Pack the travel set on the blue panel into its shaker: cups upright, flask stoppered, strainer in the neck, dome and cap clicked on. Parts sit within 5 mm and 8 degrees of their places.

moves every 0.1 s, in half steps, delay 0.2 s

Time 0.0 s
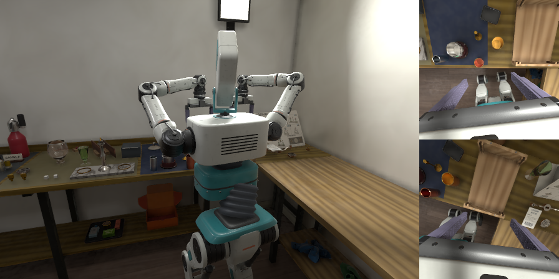C518 R547582583500600500591500541128e610516541 L484582553500600500591500541128e425529508

hold
R500496500 L500496500
R500484500e500484500 L500484500e500484500
R500468500e500466500 L500468500e500468500
R500456500e500458500 L500456500e500458500
R500450500e498456498 L500450500e502456498
R500454500e500458498 L500454500e502456498
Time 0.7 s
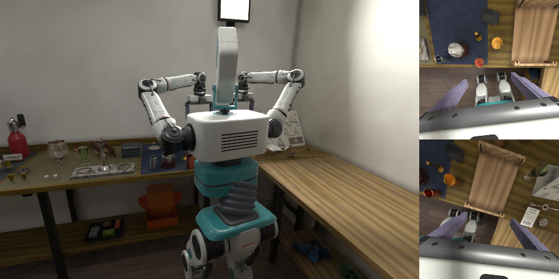C518 R547575583500600500591500541128e610510541 L484576553500600500591500541128e425523508

R500458500e500460500 L500458500e500458500
R500462500e500460500 L500460500e500460500
R500460500e500460500 L500460500e500462500
R500460500e500460500 L500462500e500462500
R500462500e500460500 L500462500e500462500
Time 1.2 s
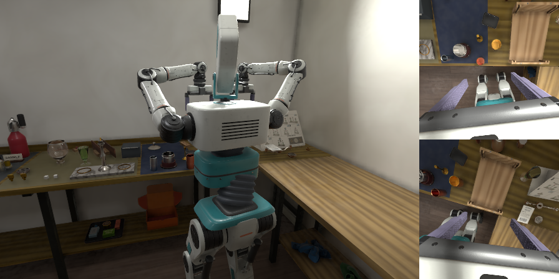C518 R547563583500600500591500541128e610498541 L484564553500600500591500541128e425511508

R500464500e500462502 L500464500e500462500
R500470500e502464502 L500470500e498464502
R500484500e502474502 L500484500e496474502
hold
hold
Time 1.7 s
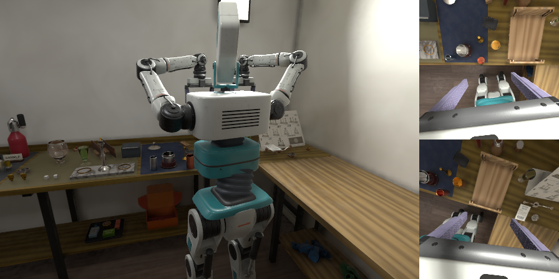C518 R547555583500600500591500541128e610490541 L484555553500600500591500541128e425503508

hold
hold
L500502502500500500460
L501524514500498500460
L502550528500492500460
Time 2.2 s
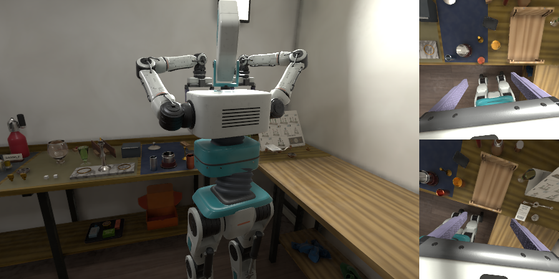C518 R547555583500600500591500541128e610488541 L484556553500600500591500541128e425502508

L502572542500482500500
L504586551500474500477
L503592553500470500500
L503592553502470500500e517536530
L501592552502470500500e520536528
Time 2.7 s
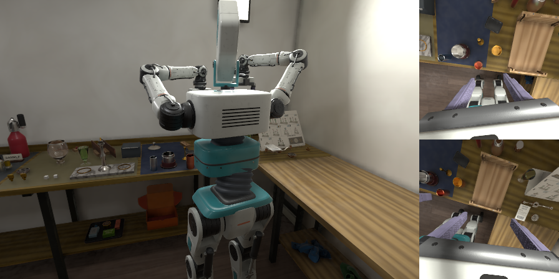C518 R547555583500600500591500541128e610488541 L484573563500600499584500555084e427508514

L504592551502468500500
L504594549502468500500
L502594548502470500500
L502594546502470500500
L502588540502472500500
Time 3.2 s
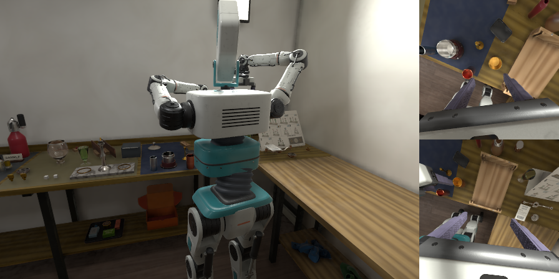C518 R547555583500600500591500541128e610488541 L485599577500600499564501577084e433520523

L502568528502482500500
L502546518
L501528508
L500514502
L500506502500498498500
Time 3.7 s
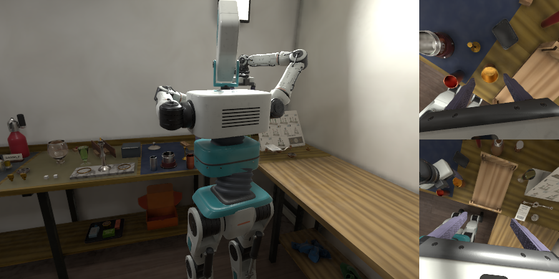C518 R547555583500600500591500541128e610488541 L486618585499600500550500587084e440533528

hold
L500500500500500500500
hold
hold
L500516500
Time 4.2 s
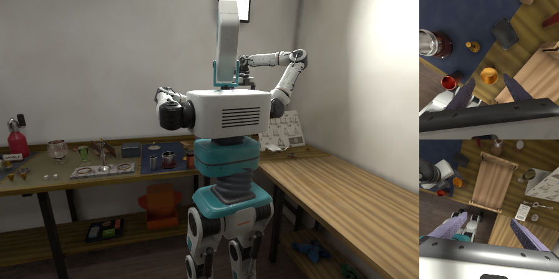C518 R547555583500600500591500541128e610488541 L486619585500600500550500587084e440535528

L500534502
L500538502
L500530502
L500516500
hold
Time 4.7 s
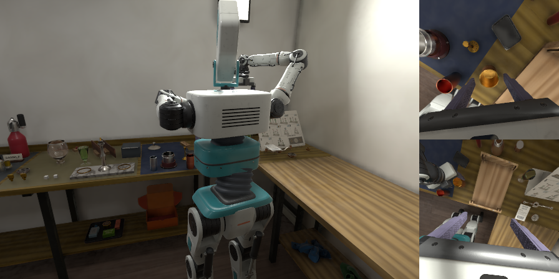C518 R547555583500600500591500541128e610488541 L486627586500600500550500587084e441539529

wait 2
L500500500500500500460
L500500500500500500460
L500500500500500500460
hold
L500500500500500500460
L500500500500500500460
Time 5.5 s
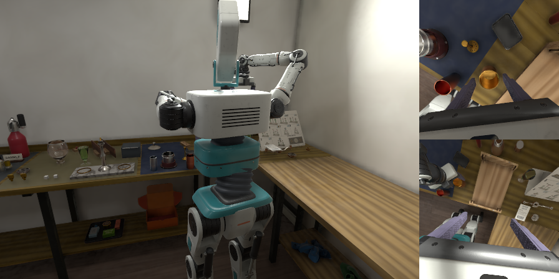C518 R547555583500600500591500541128e610488541 L486627586500600500550500587069e441539529

L500500500500500500490
L500500500500500500490
L500490500500500500490
L500476500
L498454500500496500500
L496430498500492500500
L490412495500486500500e487444487
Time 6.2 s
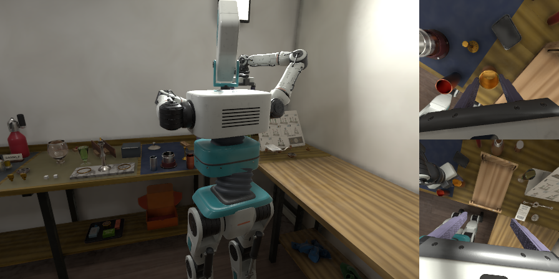C518 R547555583500600500591500541128e610488541 L486625586500600500550500587059e440538529

L483404492500482500500e483440482
L475406488500482500500e478442478
L463408483498482500500
L452416478498482500500
L438428472500482500500
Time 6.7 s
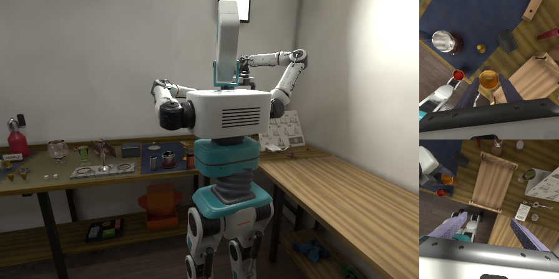C518 R547555583500600500591500541128e610488541 L481599583500600501536499593059e434521523

L427442467500482500500
L417460463498482500500
L411480460498482500500
L409496458498482502500
L411514458500482502500
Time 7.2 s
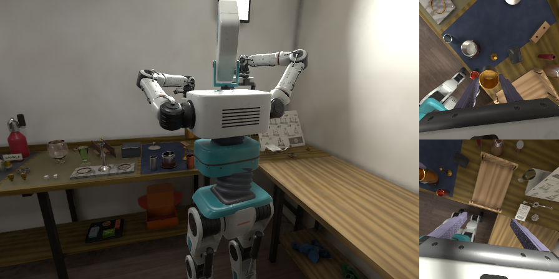C518 R547555583500600500591500541128e610488541 L462583575501600501519499598059e417513510

L415532460500482500500e442508447
L425548465498482500500
L442562475498484500500
L461564485500488500500
L481548492
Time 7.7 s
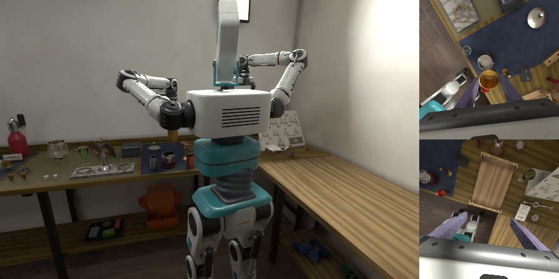C518 R547555583500600500591500541128e610488541 L440589565500600500504500600059e405516499

L494530495
L500516500
L500508500
hold
L500502500
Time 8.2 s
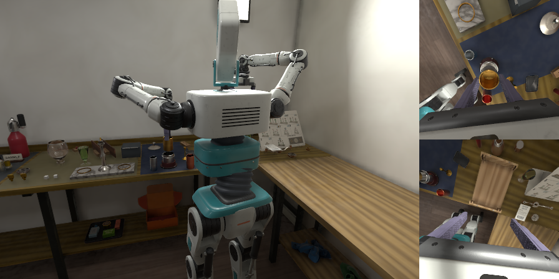C518 R547555583500600500591500541128e610488541 L435601562500600500499500600059e400521497

hold
hold
hold
L498514502
L498528502
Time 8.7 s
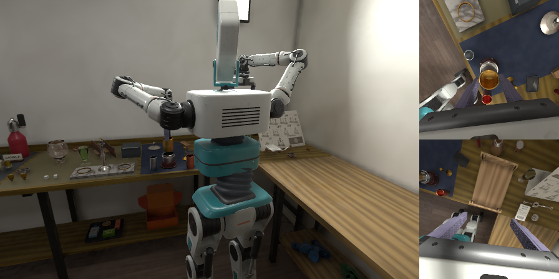C518 R547555583500600500591500541128e610488541 L435602563500600500499500600059e400521497

L498536500
L500540500
L500550500
L500560500e503520512
L500558500
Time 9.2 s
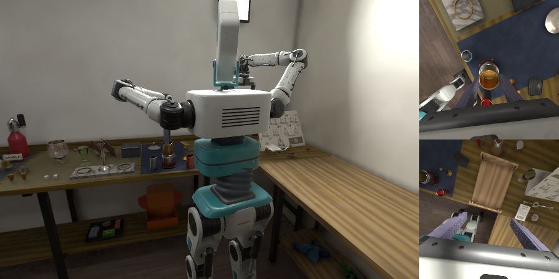C518 R547555583500600500591500541128e610488541 L435612563500600500499500600059e400526498

L500548500
L500534500
L500524500
L500512500
hold
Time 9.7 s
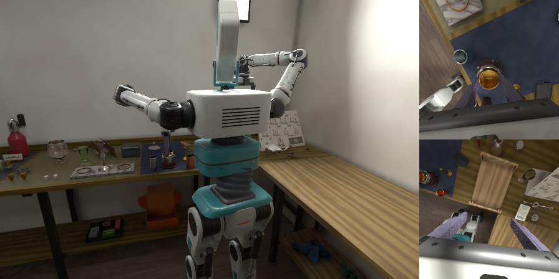C518 R547555583500600500591500541128e610488541 L435624563500600500499500600059e400531501

hold
L500500500500500500519
hold
hold
hold
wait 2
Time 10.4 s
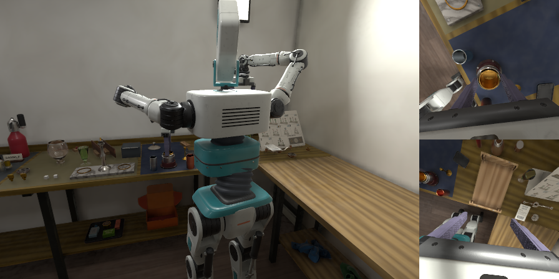C518 R547555583500600500591500541128e610488541 L435625563500600500499500600078e400531501

L500494500
L502472498500498500500
L510446497500496500500
L527426494500490500500
L545418492500484502500
L567430488498480502500e525452510
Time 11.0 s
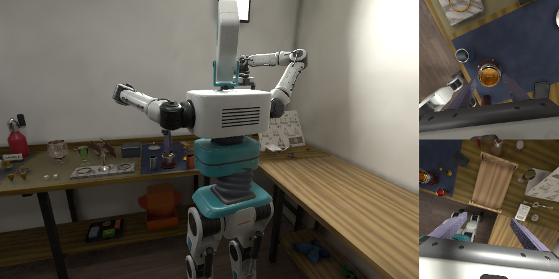C518 R547555583500600500591500541128e610488541 L436616562500600501496499600078e401526499

L584452483498480500500e532458519
L592486480500482500500
L592518480500482500500
L580546485500480498500
L561564489500482498500
